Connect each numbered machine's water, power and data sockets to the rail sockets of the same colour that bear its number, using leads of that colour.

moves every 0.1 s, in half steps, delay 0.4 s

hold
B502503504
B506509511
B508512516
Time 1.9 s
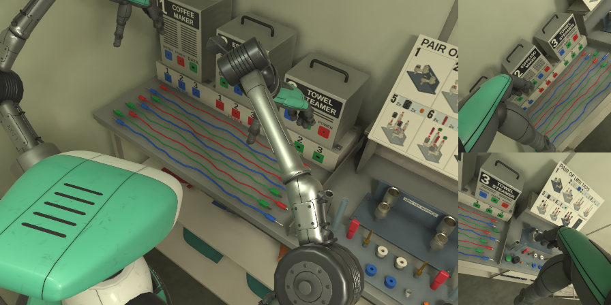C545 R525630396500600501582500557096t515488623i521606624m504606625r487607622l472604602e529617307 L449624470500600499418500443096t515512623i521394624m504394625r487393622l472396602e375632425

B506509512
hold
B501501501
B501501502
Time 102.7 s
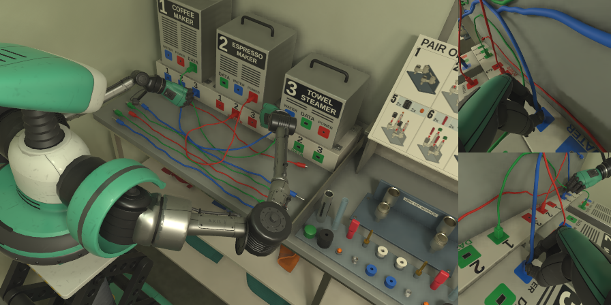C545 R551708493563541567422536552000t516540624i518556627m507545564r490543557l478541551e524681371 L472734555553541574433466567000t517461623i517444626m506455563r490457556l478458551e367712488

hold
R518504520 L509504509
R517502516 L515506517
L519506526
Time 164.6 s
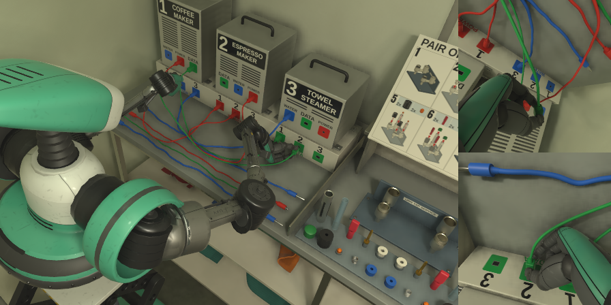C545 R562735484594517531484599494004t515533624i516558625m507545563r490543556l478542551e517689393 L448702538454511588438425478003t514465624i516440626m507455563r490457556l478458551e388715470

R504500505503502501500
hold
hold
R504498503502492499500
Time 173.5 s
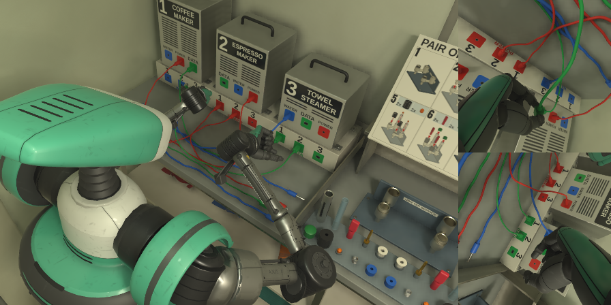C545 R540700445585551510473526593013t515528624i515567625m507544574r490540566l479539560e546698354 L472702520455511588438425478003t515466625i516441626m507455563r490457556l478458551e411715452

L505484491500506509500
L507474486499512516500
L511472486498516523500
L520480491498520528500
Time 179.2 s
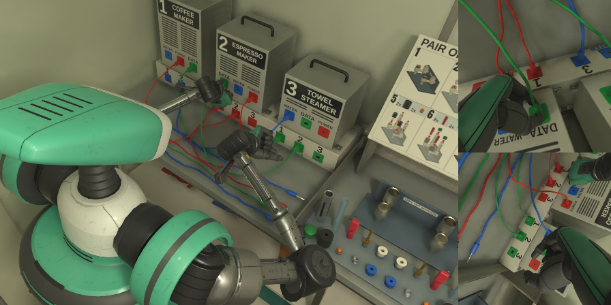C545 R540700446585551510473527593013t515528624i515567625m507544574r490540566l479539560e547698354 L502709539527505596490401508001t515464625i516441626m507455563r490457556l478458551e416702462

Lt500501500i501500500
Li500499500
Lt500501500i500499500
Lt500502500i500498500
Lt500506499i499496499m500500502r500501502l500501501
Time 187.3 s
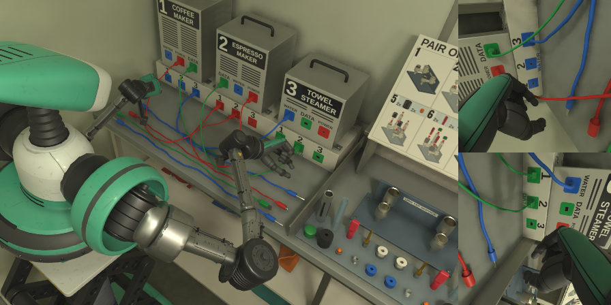C545 R553719447570561463543504590013t515527624i515567625m507544574r490540566l479539560e516699359 L432725545454561564417496444013t515472625i515433626m506456574r490460566l478461560e370730462

R498524501502502499500 L498514501499496498500e494498505
L500504500
hold
hold
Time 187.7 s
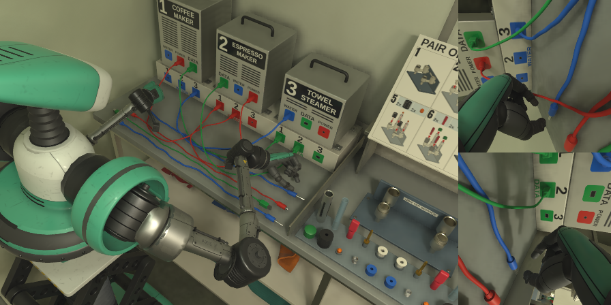C545 R557733446563564456558501582013t515527624i515567625m507544574r490540566l479539560e513705363 L432734546448564557426500432013t515472625i515433626m506456574r490460566l478461560e371730462

R498506496 L496506502500502500500
R494514492 L494516505
R494520492 L494522505500502500500
R496522497 L496524502
R500522500 L500520500
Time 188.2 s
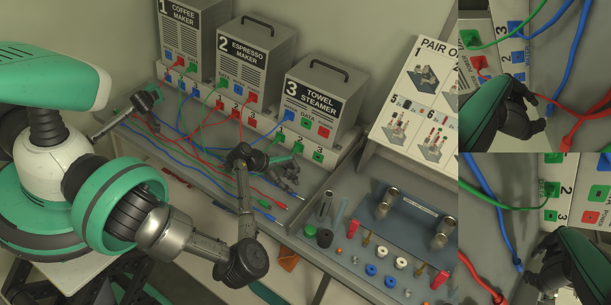C545 R557735447563564456558500582013t515527624i515567625m507544574r490540566l479539560e512706363 L432735546448564556427500431013t515472625i515433626m506456574r490460566l478461560e370729463

R500518500 L502518499
hold
L500504500i500501500
hold
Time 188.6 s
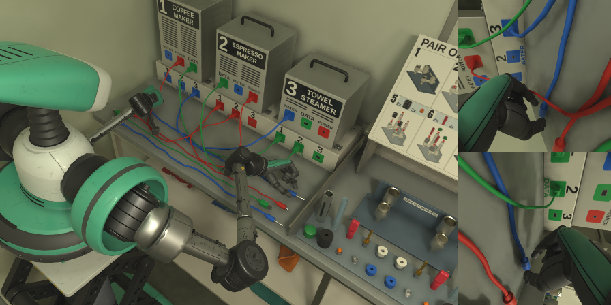C545 R556739445563564456558500582013t515527624i515567625m507544574r490540566l479539560e511707362 L431739547448564556426500432013t515472625i515433626m506456574r490460566l478461560e368730462

R500502500
Rt501502500i500498500 Lt500497500i500504500
Rt501505500i500496500 Lt500494500i500506500
Li501507500
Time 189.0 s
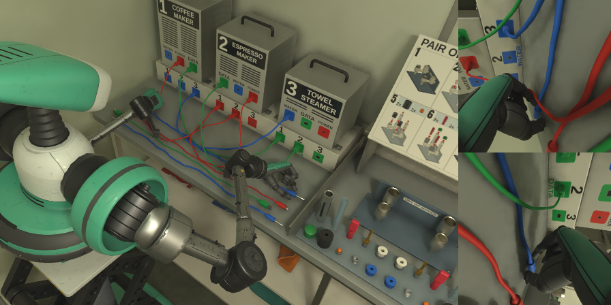C545 R556741445563564456558500582013t514528624i515567625m507544574r490540566l479539560e511707362 L431741547448564557426500432013t515472625i515433626m506456574r490460566l478461560e368730462

Rt501505500i501495500 Lt501495500i501508500
Rt501505500i501495500 Lt500495500i501508500
Ri501494500 Lt500495500i501509499
Rt501505500i501494500 Lt501493498i502511497
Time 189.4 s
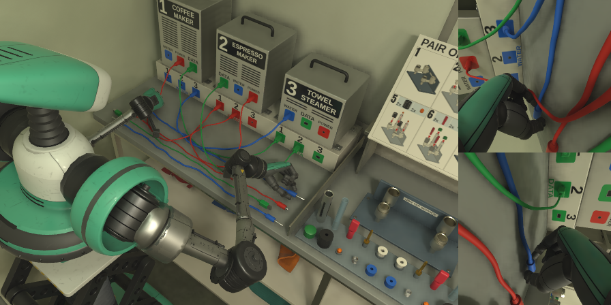C545 R556741445563564456558500582011t514529624i515566625m507544574r490540566l479539560e511707362 L431741547448564557426500432009t514470625i515435626m506456574r490460566l478461560e368730462

Rt501500500 Lt502482494i504521492m500500497r500500498l501499498
Rt501509497i502489496m499500499r500501499l500500499 Lt503474490i506529488r500500497
Rt502518493i503481492m500500497r500500497l500500497 Lt503473489i505530487m500500497l501500497
R499502498t503525490i505476489r500500497l501500497 Lm500500497r500500497l500500497
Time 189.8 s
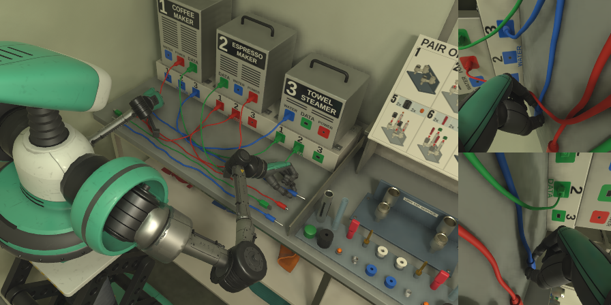C545 R556741445563564456558500582004t515534625i515563626m507544575r490540566l479539560e511707362 L431741547448564557426501432003t515466625i515439627m506456574r490460566l478461560e368730462

R499492498m500500497r500500497 L500492500m500500497r500500497
R500480500m500500497r500500497l501501497 L499480498m500500497r500500497l500500498
R501460502t502520492i504480492m500500497 L502462499t503476491i504526489m500500497r500500497l500499498
R498450501t501513496i502487496m500500497r500500497l500500498 L502450499t502484495i502519493m500500497l500499498
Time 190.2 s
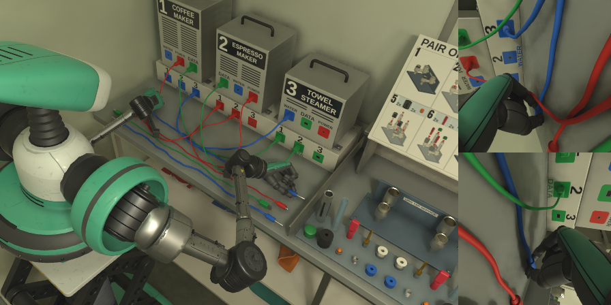C545 R556741445563564456558499582002t515536624i515560626m506544573r490540565l479539559e511707362 L431741547448564557426501432001t515465625i516442627m506456571r490460563l479460557e368730462

R498454501t501510497i502489497m500500497r500501497l500500498 L502452499t502486496i502516495m500500497r500499497l500499498
R498466501m500500497l500500498 L499466498m500500497l500499498
R500482500m500500497r500501498l500501498 L499482498i503517494l500499498
Rm500500497r500501498l500501498 Lm500499498r499499499
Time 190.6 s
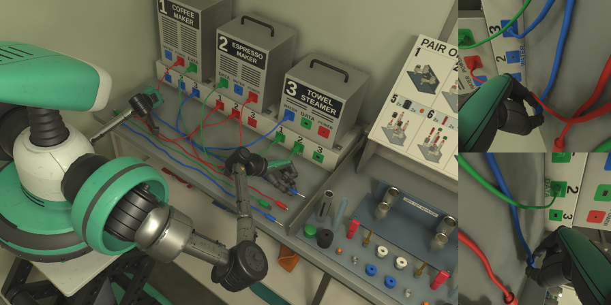C545 R556738445563564456558500582001t515536624i516560625m507544570r490540561l479540555e512706362 L431738547448564556426500432001t514465625i517442627m506456567r491460560l479460554e368730463

hold
R500498500m500501498r499501499l500501499
R497498499 L497498499r500498499
R490494489e506492490 L490494489496500502500
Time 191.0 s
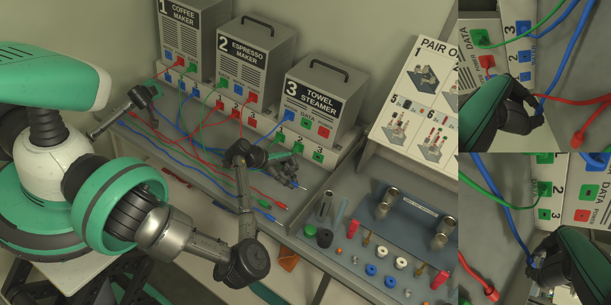C545 R556730446563564456558500582002t515536624i516560626m507544566r490541558l479540553e513705363 L431730546448564557426500432002t514466625i516442627m506456564r491459557l478459552e370729464

R479488475498500501500r500501499 L478488473495500504500
R465480455496500502500 L464478453492500506500
R452476441497500504500 L453472438490500507500
R445478431495502504500t502513495i502486495r500501500 L444476429489500510500t502482494i502519493
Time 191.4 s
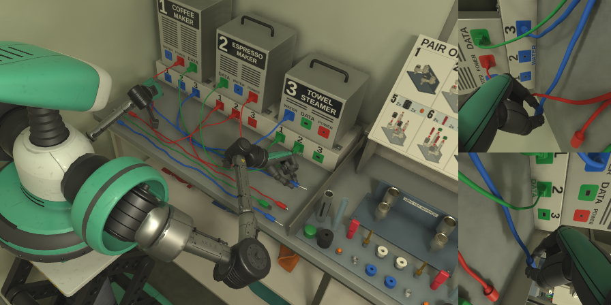C545 R556730445563564456558500582002t515536624i516560626m507545563r490542556l478542551e513705363 L431730546448564556426500432003t514466625i517442627m506455563r490457556l478458551e370729464

R442482430495502504500t502516494i502484494 L443482427487500511500t502480493i503521492
R441488428495500504500t502518494i503481493 L444488429487498511500t502477492i504524491
R445492431495500503500t502520493i504479492 L447492430487498511500t503475491i505526489
R455494444495502503500t502522491i504477490 L455494444489500510500t504473489i503528487
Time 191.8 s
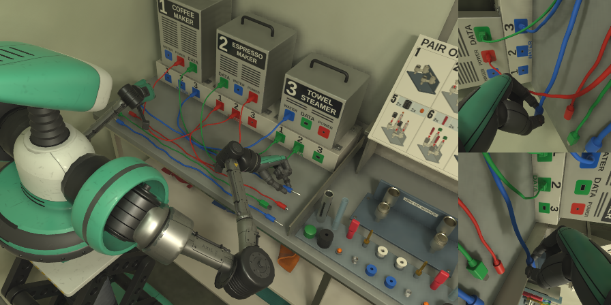C545 R548726436562564455557502582002t515536624i516560626m507546563r490543556l478542551e514702356 L423726536446565553426493433003t515466625i516442627m506455563r490457556l478458551e367730462

R467494463t502523490i503476489 L469494459492500506500t505472489i504529486
R478494491497496504500t504523491 L488494484495504504500
R483494519496488502500t507515495i496483493 L506494504497510504500t504479493i504522491
R478488551498476501500t509508498i497489496m500500499 L523488520497518504500t503485496i503516495
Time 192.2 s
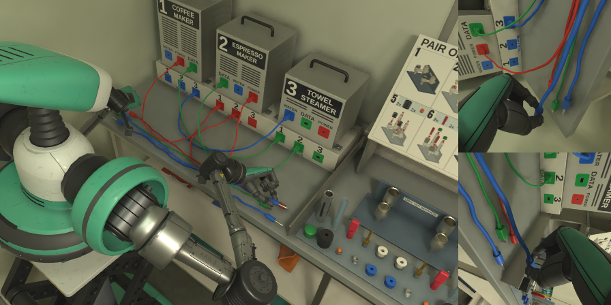C545 R536724422561564453557505582002t515536624i518560626m507546563r490543556l478542551e514697344 L412724521441565548427483434002t513465625i516442627m506455563r490457556l478458551e360732456

R469484570498468501500e504518540 L533484528498526505500
R465480581498462501500t505511497i501490497e505516548 L538480533500532504500i502516494
R465480583498460501500t501514495i502488496 L541480534500536504500t502483494i501519493
R465480583499460503500t499517494i502485495 L541480534497538504500t503480493i502521492
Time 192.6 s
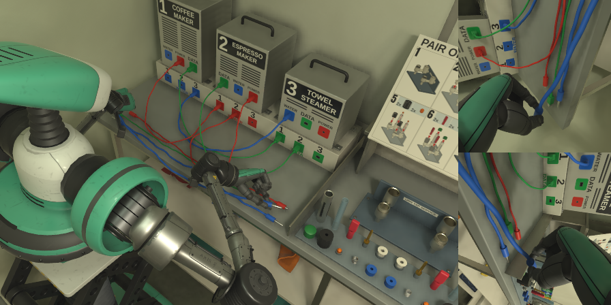C545 R532722422563564455553508585001t513536624i517560626m507546563r490543556l478542551e514696342 L411722519442565549424479438002t513466625i516442627m506455563r490457556l478458551e357732454

R465478585499460503500t499518493i503483493 L541478536497538504500t504477492i504524491
R465480585498460501500t500520492i504480492 L540478536499536503500t504476491i503526489
R466480583498460501500t501522491i504478491 L540478536500536504500t506474489i503528487
R466480583499460503500t501523490i504477490 L539478535500536504500t506472489i506530486
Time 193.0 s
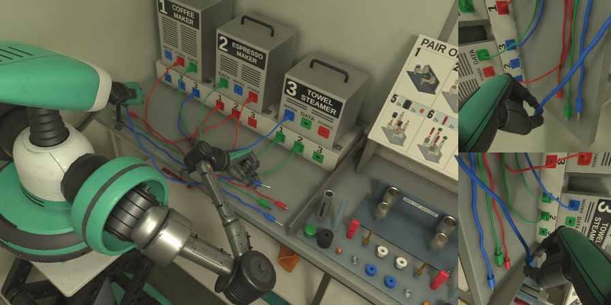C545 R525719439572564472529510595002t519536624i516560626m507546562r490543556l478542551e514700351 L419719526452563561413475457002t513466625i516442627m506455563r490457556l478458551e360730461

R466478583501460502500 L539478535498536505500
R466480583501460502500 L539482535497536504500t506472489
R467480584499460503500 L540484536499536503500
R467480584498458501500 L534498535499536503500
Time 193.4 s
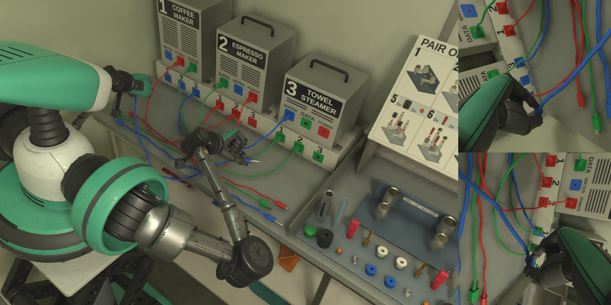C545 R518714457576564492501512599002t518536624i516560625m507545562r490543556l478542551e514703363 L428714534467563571406472481002t512465625i516443627m506455563r490457556l478458551e363727468

R467478584498458501500 L531512532498536505500
R468480582499460503500t499523491 L525530530498538505500
R469480584499460503500 L523540529500538504500
R469480584499460503500 L520546528499536503500
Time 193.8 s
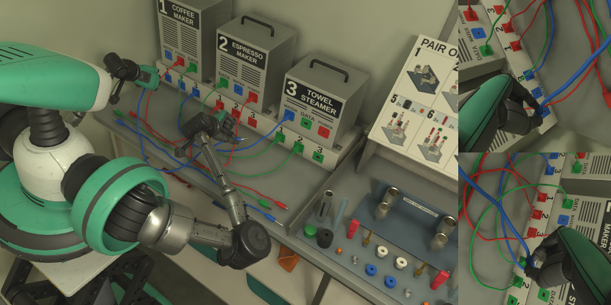C545 R511711475575565512473513596001t518536624i516560625m507545562r490543556l478542551e514703374 L437711541484562577405469505002t512466625i516443627m506455563r490457556l478458551e365723476

R469480584499460503500 L520546528499534503500
R477484577499464503500 L520542528497534504500t505475491i504525489
R488490572499470503500 L520540528498532505500t505477492i504523491
R505500562501478502500 L523536529500528504500t504485495i502516494
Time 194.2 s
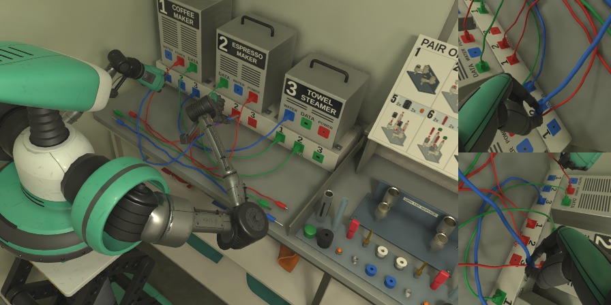C545 R504707494568566532447514584002t516536624i516560625m507545562r490543556l478542551e513700385 L443717548502563578411465530002t512466625i516443627m506455563r490457556l478458551e364720480

R520510550500486500500 L521534530499524503500
R531516541500492500500 L520532528498516501500
R531516536 L521530525500508500500
R525512528501496502500t502517494i503483494 L518524518
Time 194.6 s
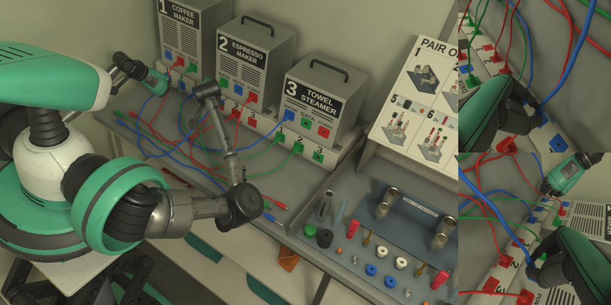C545 R499704510558568546429514569002t515536624i516560625m507545562r490543556l478542551e511696397 L448726553518564575422463550002t512466625i516442627m506455563r490457556l478458551e364718483

R518508518t502514495i502486495 L511514513
R509502509t501510497i501489497
L501502502
L500500500
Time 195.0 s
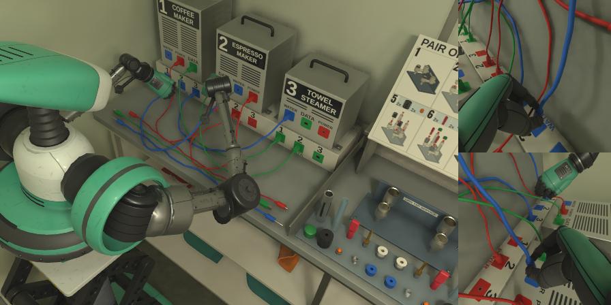C545 R505707519555568548425514565002t515536624i516560625m507545562r490543556l478542551e509694403 L453733559524564573427463557003t512467625i516443627m506455563r490457556l478458551e367715486

hold
hold
hold
R505500506497498504500 L504500505501496497500
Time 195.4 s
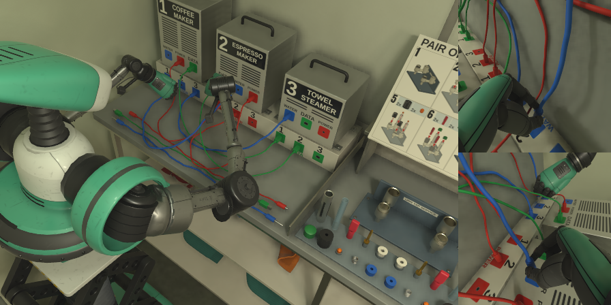C545 R506708521554568549425514564003t515535624i515560626m507545562r490543556l478542551e508693404 L453734560524564573427463557003t512467625i516443627m506455563r490457556l478458551e369715486

R511500513492498506500 L506500508505490496500
R512498516491498509500 L508502512505490496500
R510498517493498508500 L510502511503492496500
R509498514495498504500 L510500511
R510498511 L508498507
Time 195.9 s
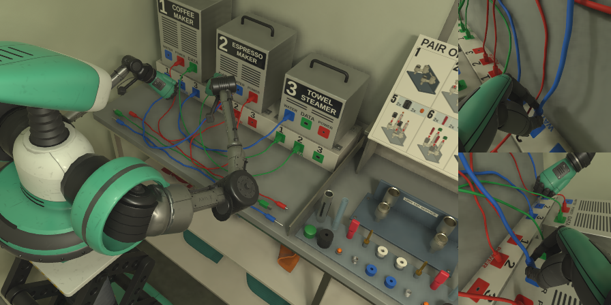C545 R507708521553569549424514563003t515535624i515560626m507545562r490543556l478542551e508693405 L454734561524563574426463556003t512467625i516443627m506455563r490457556l478458551e369715486

R509498509 L506498508
R508498507502500499500 L506498508
R505502506506500495500 L505500506504500498500
R504502503513498489500 L504502505506502495500e502508490
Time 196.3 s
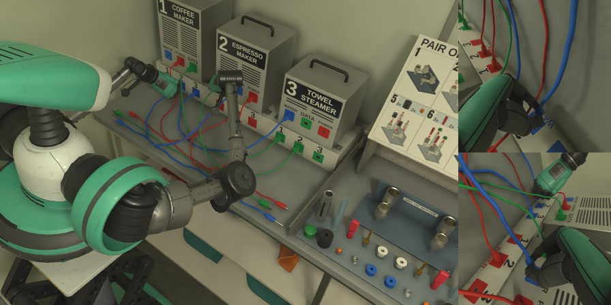C545 R509708524549574546423513562003t515535624i515560626m507545562r490543556l478542551e506690409 L456735563521562576422464551003t512467625i516443627m506455563r490457556l478458551e371715485

R502506499519498484500 L501502502514506491500
R501506497526496481500 L498502501521510488500
R498508496527496478500t501514495i502487495m500500501 L496504500525512483500
R498506496527496478500t502516494i503484494 L497506499525512483500
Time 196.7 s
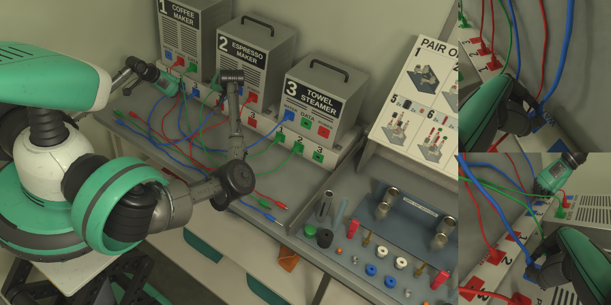C545 R510708526551571548423514562003t515535624i515560626m507545562r490543556l478542551e506689410 L457735565522560577422463551003t512467625i516443627m506455563r490457556l478458551e372715486

R499506498525496479500t501514495i502487495 L497504499522510485500
R499506498523496483500t501511497i502489497 L497502499519508489500
R501502497515496489500 L497500499512506492500
hold
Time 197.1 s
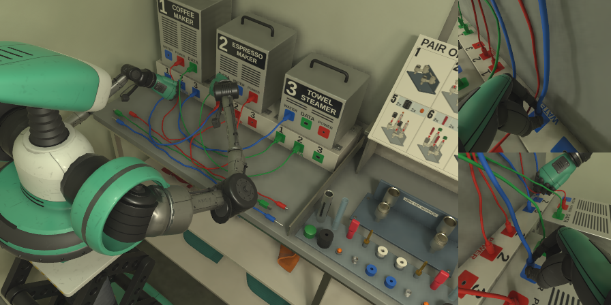C545 R511709526558555560423514562002t515536624i516560626m507545562r490543556l478542551e507695404 L457735565533546582422464551003t512467625i516443627m506455563r490457556l478458551e368718482

L500500500502500499500
Ri501488496
Rt501513495i502486495
Rt501516494i502484494
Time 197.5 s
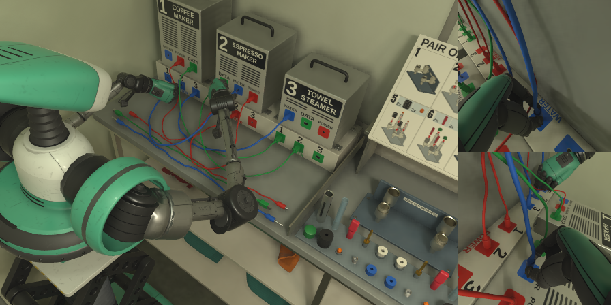C545 R511709526561540568423514562002t515536624i516561626m507545563r490543556l478542551e508700398 L457735565540535585422464551003t512467625i516443627m506455563r490457556l478458551e363721479

Rt501511496i502489496
R500500500
hold
hold
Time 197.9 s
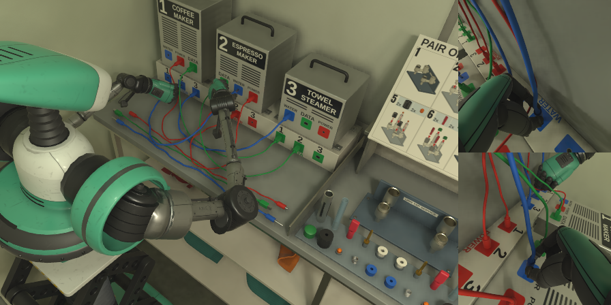C545 R511709526561540568423514562002t515536624i516560626m507545563r490543556l478542551e508700398 L457735565539534585422463551003t512467625i516443627m506455563r490457556l478458551e363721479

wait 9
R505500502494498505500t501512496i502487496 L502498504498502501500t504482495i503517494
R512498506491496509500t501513496 L504498509496506502500
R517498512492496506500t501515495i502485495 L510498515496506502500t504481494i503518493
R521498516496494502500t501517494i502482493 L514500520498506501500t504480494i502519493
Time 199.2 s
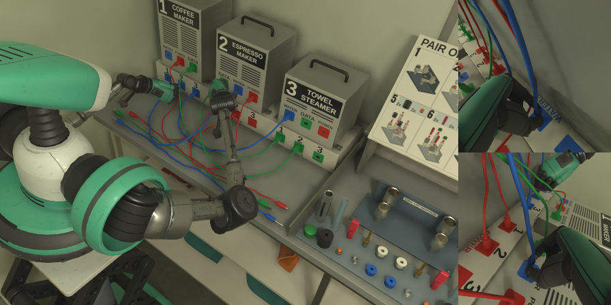C545 R511709526561540568423514562002t515536624i516560625m507545563r490543556l478542551e508700398 L457735565539534585422463551003t512467625i516443626m506455563r490457556l478458551e363721479

Rt501520492i503479491 L512502516t504477492i502522491
Rt502521491i504476490 Lt504474491i501525489
R509510505t505519491i505476489 Lt505472489i504528487
Rt506519491i504475488 Lt506469487i506531485
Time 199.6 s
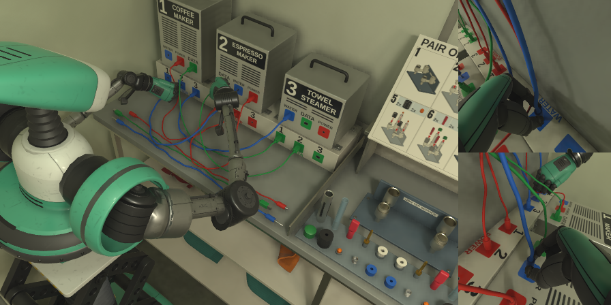C545 R511709526558546568420513559001t516537624i516560626m507545563r490543556l478542551e508697400 L458735567542536583424464554003t513467625i519443627m506455563r490457556l478458551e364719481

Rt505514493i502477488 Lt506467485i506533483
hold
R506502499501506497500t506506498i503485493m500500502r500499502l500499501
R499496498504512494500t505490503i500500499m500497505r500499504l501497503e500504496
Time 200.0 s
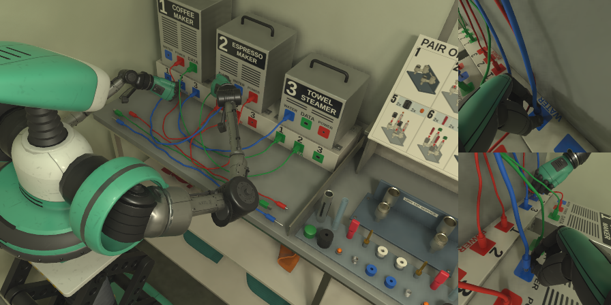C545 R512708529556545569419513557000t512549619i517555624m507545563r490543556l478542551e508696401 L458735568543537583425464555002t512466625i517443627m506455563r490457556l478458551e366718482

R493494490504510494500t504480505i498510501m499499507r500497507l501498507
R488496479503506496500t503481505i497511502m499499508r500498507
R485500474t501487503i498510502m500500506r500499505l500500504
R486502476i499504501
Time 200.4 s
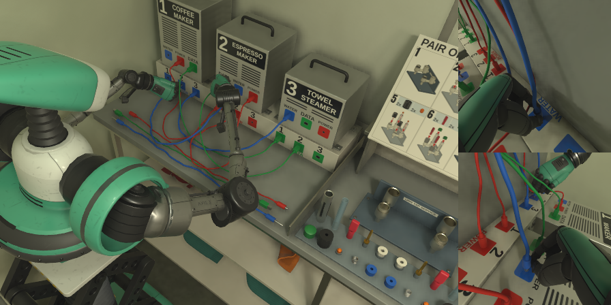C545 R512707528558544568421513559000t511548619i517555624m507545564r490542557l478541552e508696401 L458735568543537582425464555002t512465625i516443627m506455563r490457556l478458551e366718482

R491508482t500498500i500501500m500500502r500500502l500500501
R497514490
R504518498
R505520502
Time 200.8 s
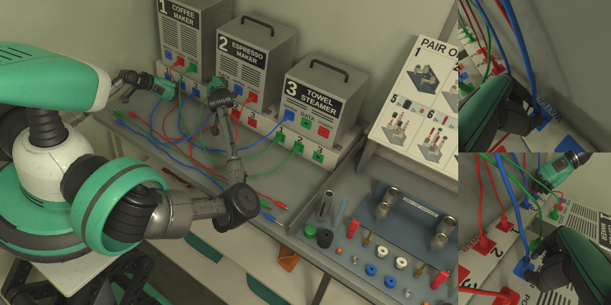C545 R509706524562541567423514563011t515528625i515566626m506543573r490540565l478539558e509698398 L458735568543537583425464555002t512466625i516443627m506455563r490457556l478458551e366718482

R506518504
R506516504
R504510503
hold
